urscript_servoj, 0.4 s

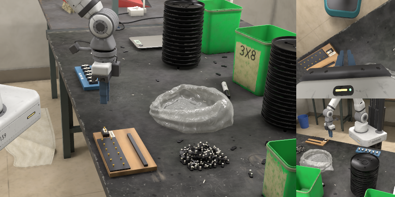R joints -9 11 124 1 45 -2, 457 64 852, 0 1 -100, -18 98 1, 11. Torso joints 356. Camera 919 -1003 1385, -27 87 -42, 95 31 3
servoj([-0.1567, 0.1951, 2.1631, 0.0090, 0.7868, -0.0273])
rq_move(229)
set_torso([0.356])

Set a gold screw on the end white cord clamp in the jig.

servoj([0.0230, 0.3076, 2.0583, 0.0064, 0.7803, -0.0752])
